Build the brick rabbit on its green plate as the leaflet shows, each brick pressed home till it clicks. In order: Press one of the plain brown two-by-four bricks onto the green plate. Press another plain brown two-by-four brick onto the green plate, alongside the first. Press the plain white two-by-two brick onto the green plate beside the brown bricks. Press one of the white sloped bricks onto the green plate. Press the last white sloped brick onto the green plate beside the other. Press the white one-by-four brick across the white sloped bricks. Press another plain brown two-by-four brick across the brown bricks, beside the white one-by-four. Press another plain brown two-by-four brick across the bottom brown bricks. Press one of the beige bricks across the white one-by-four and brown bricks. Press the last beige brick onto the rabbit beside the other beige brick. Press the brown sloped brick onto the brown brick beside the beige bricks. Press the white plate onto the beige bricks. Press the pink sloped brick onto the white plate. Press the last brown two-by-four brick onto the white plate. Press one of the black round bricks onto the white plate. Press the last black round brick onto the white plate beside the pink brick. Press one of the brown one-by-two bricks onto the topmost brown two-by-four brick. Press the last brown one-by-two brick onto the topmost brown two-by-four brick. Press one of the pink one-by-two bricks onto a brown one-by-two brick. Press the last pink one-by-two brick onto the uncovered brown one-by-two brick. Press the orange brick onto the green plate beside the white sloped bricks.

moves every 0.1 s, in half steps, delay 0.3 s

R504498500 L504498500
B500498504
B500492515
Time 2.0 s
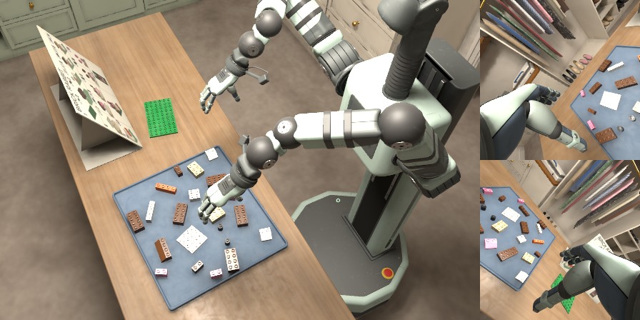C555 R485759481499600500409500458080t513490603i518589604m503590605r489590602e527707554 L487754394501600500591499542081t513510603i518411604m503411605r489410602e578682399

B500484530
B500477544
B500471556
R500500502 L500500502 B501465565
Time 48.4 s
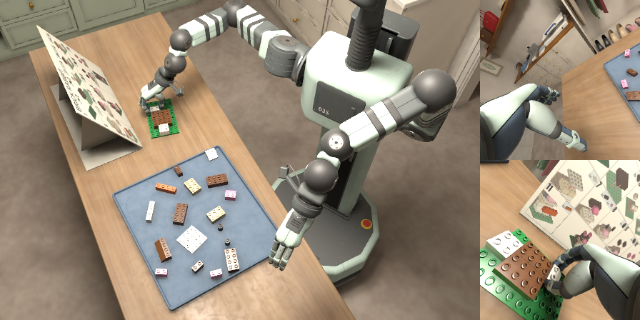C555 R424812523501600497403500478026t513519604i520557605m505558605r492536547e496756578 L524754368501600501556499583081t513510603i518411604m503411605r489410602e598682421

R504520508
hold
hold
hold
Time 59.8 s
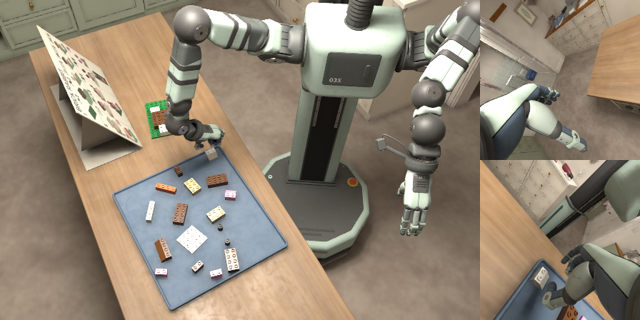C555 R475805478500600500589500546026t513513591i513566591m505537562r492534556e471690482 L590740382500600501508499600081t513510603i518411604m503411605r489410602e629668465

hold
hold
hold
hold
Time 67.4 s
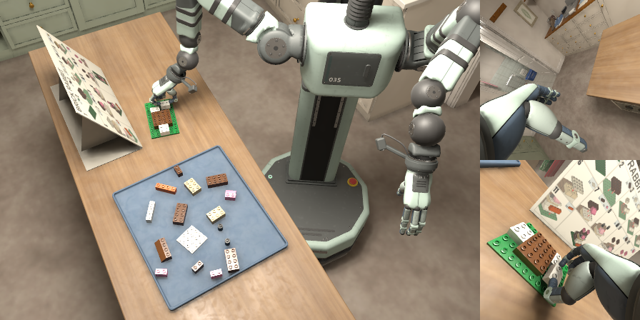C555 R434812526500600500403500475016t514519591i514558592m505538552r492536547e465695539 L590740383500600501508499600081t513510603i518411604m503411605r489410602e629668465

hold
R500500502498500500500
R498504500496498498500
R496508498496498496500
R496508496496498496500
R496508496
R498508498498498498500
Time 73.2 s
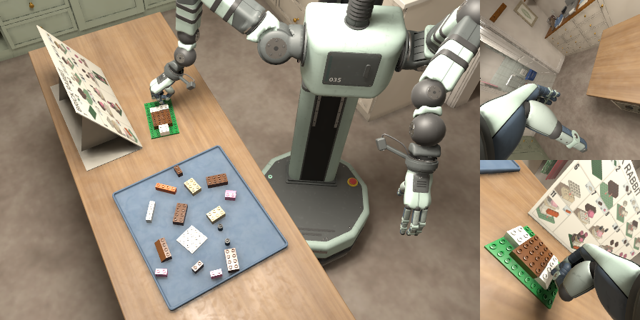C555 R433809526501600499404501473000t518537568i514541605m506537563r491534556e466693540 L590740383500600501508499600081t513510603i518411604m503411605r489410602e629668465

R502500500
R502504500
R502508500
R504512500
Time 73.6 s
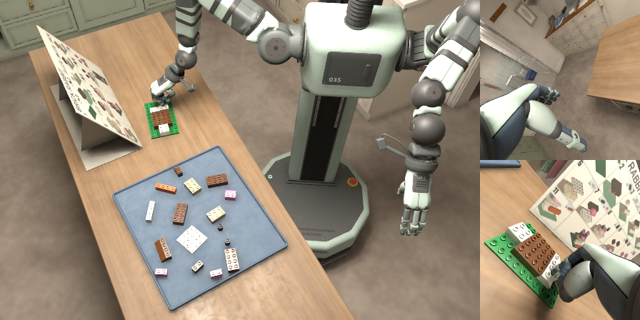C555 R433811526500600500404500474000t518537568i514540605m506537563r491534556e465695540 L590740383500600501508499600081t513510603i518411604m503411605r489410602e629668465

R504514500
R504518500i500502501
R506518500
hold
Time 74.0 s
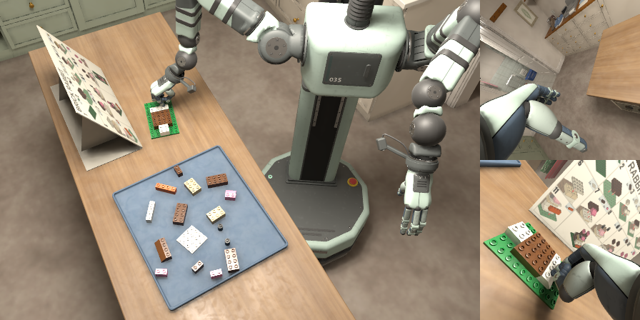C555 R433812526499600500404499474000t518537568i515539604m506537563r491534556e464696540 L591740383500600501508499600081t513510603i518411604m503411605r489410602e629668465

hold
hold
R506512500
R506506500i499504501
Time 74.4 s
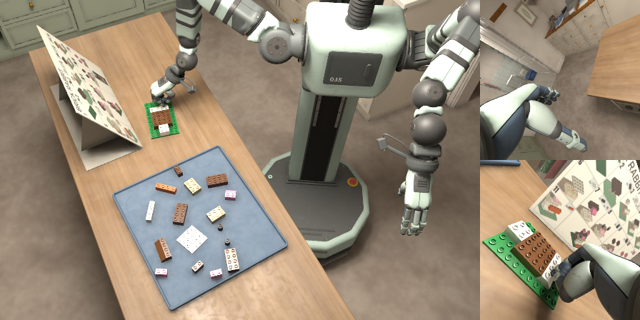C555 R432812526498600500403498474000t518537568i515538604m506537563r491534556e464697540 L591740383500600501508499600081t513510603i518411604m503411605r489410602e628668464

R506502500
R504498502i499504501
R504488502
R504478500
R504474500i500502501
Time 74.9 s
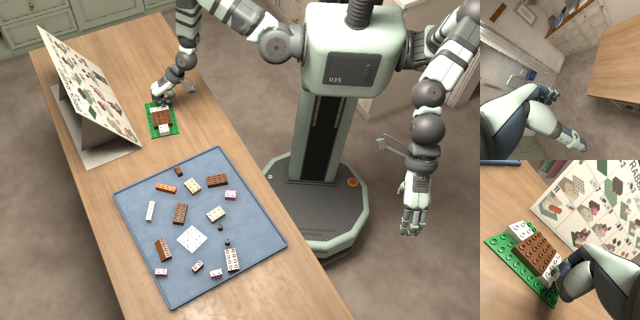C555 R433812526499600500404500474000t518537568i515539604m506537563r491534556e464696540 L590740383500600501508499600081t513510603i518411604m503411605r489410602e628668464

R504478502i500501500
R502486502i500501501
hold
hold
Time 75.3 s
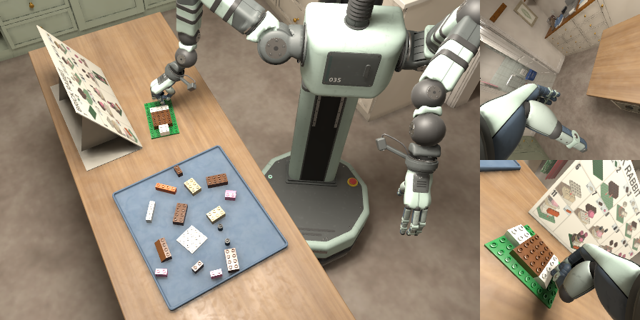C555 R433809526500600501404500474000t518537568i515540604m506537563r491534556e466693540 L590740383500600501508499600081t513510603i518411604m503411605r489410602e629668465

hold
hold
Rt500501505i499509502m499500503
Rt498494523i498523504m499503518
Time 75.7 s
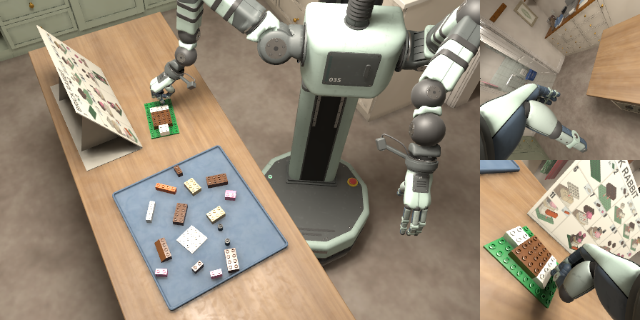C555 R433808526500600501404500474000t518537568i515539604m506537563r491534556e467691540 L590740383500600501508499600081t513510603i518411604m503411605r489410602e629668465

Rt496475536i500539503m498521536
Rt495455530i504539500m500541538
Rt497458515i504531497m499549525
Ri505518496m502536508
Rt500489498m501519501
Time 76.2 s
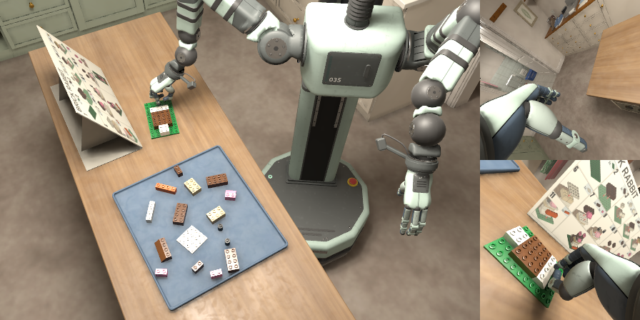C555 R433808526500600500404500474016t515526596i514564608m504545589r491534556e467691540 L590740383500600501508499600081t513510603i518411604m503411605r489410602e629668465

hold
hold
R502496502i501504499 L502496502
R502486502e496488494 L502486502e498488500
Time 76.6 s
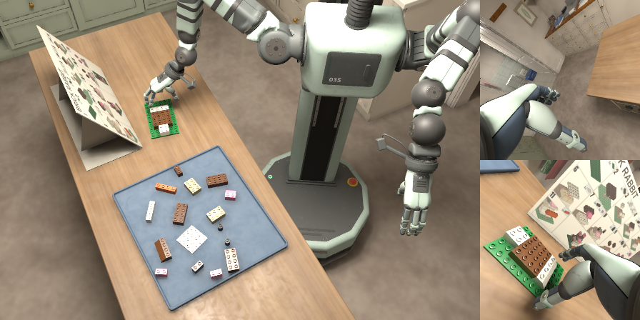C555 R433808526500600500404500474080t513491604i519585605m505589605r491534556e467691540 L590740383500600501508499600081t513510603i518411604m503411605r489410602e629668465

R502470502e496472494 L502470502e498470498
R502454502e498458498 L504454502e500456500
R502446502e502450500 L504448504e500454502
R502446502e504448498 L504446504e498454502
R502452502e502454498 L502450502e498456500
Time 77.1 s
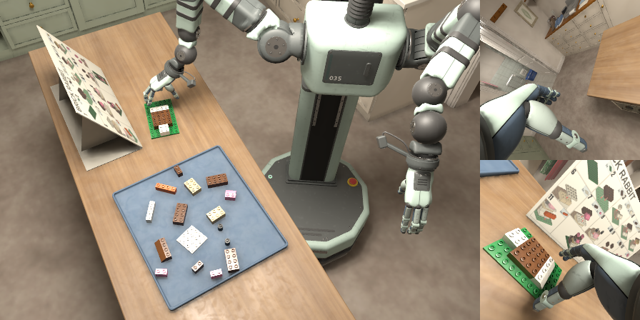C555 R433805526500600501404500474080t513490603i520589604m505590606r491534556e467688539 L590737383500600501508499600081t513510603i518411604m503411605r489410602e629665465

R502464502e494466500 L502462500e498460496
R502480502e492482500 Le498474494
L502496502
hold
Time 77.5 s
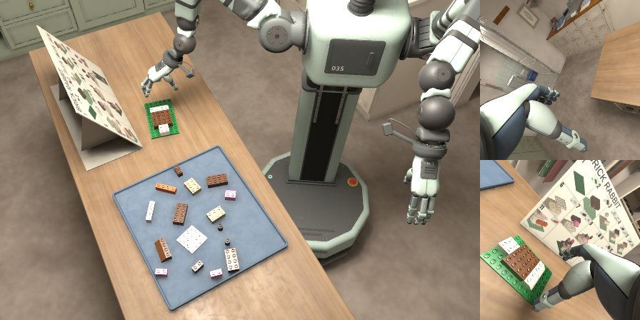C555 R433794526500600501404500474080t513490603i520589604m505590606r491534556e468678539 L590726383500600501508499600081t513510603i518411604m503411605r489410602e629655465

hold
hold
hold
B504503495
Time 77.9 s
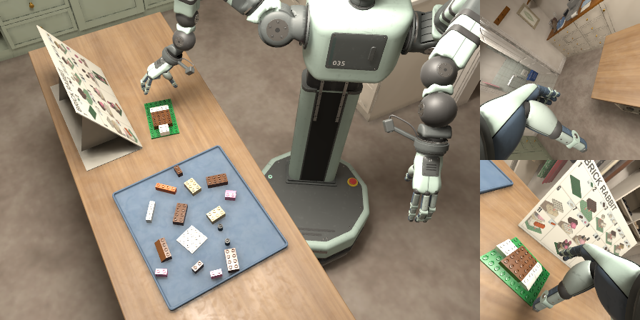C555 R433792526500600500404500474080t513490603i520589604m505590606r491534556e467675539 L590724383500600501508499600081t513510603i518411604m503411605r489410602e629652465

B513510485
B525519473
R506496494 B535527462
B543533453
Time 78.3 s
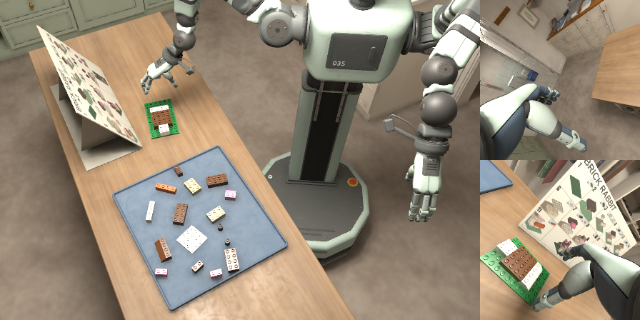C555 R433792527500600500403500474080t513490603i520589604m505590606r491534556e467675539 L590724383500600501508499600081t513510603i518411604m503411605r489410602e629652464

B549537447
B552538444
B551537444
B547534448
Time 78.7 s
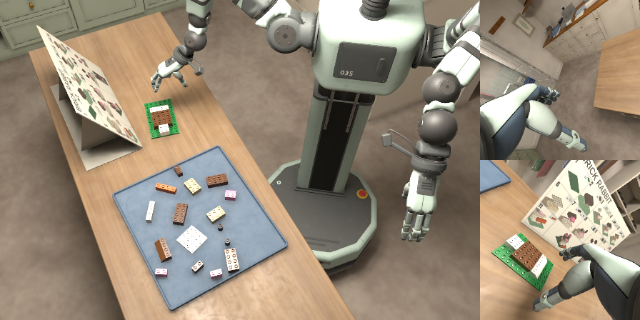C555 R443792528500600500401500484080t513490603i520589604m505590606r491534556e478675536 L584724368500600501519499598081t513510603i518411604m503411605r489410602e631652445

B541530454
B533525463
B523517475
B511509488
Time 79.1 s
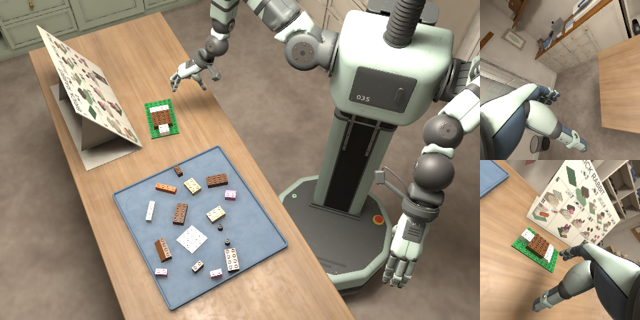C555 R458791526500600501400500500080t513490603i520589604m505590606r491534556e494675529 L572724346500600501534499594081t513510603i518411604m503411605r489410602e630652415

hold
hold
hold
hold
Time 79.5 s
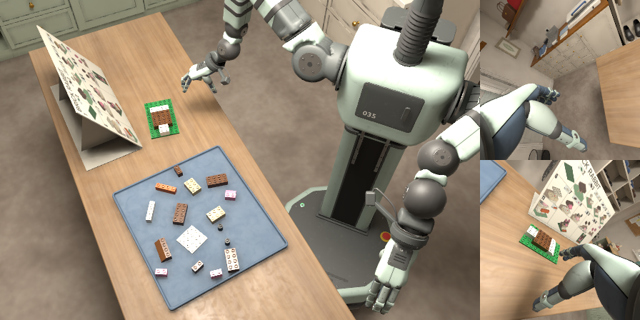C555 R465791524500600501400500508080t513490603i520589604m505590606r491534556e501675525 L565724335500600501541499591081t513510603i518411604m503411605r489410602e628652401

hold
hold
hold
hold
